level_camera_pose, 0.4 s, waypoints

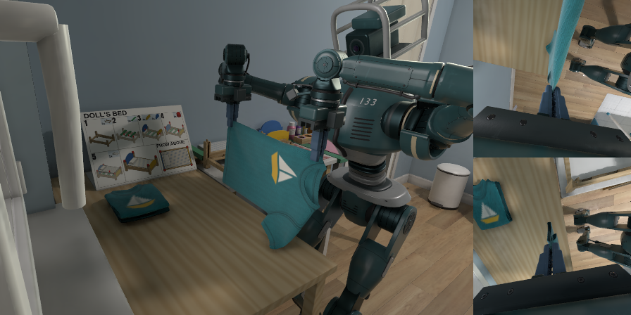R -4 236 964, 0 100 0, 81 0 59, 4. L 203 237 682, 0 100 0, 81 0 59, 4. Base. Camera 1312, 2 35 94, 100 -5 0
R499559491500600500581500559004 L551559421500600500581500559004 B500500500

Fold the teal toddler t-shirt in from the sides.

R507554497500600500581500559000 L558554426500600500581500559001
